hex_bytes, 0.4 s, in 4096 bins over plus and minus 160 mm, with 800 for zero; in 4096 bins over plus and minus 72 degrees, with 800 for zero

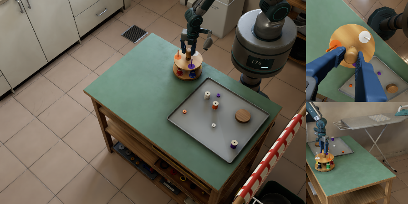R 164 1353 1299, 1 100 1, 95 -1 -31, 31. Base. Camera 2331, -3 81 58, 100 4 0

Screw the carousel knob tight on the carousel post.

76B7BB8017FD7FAD8EC04800800800
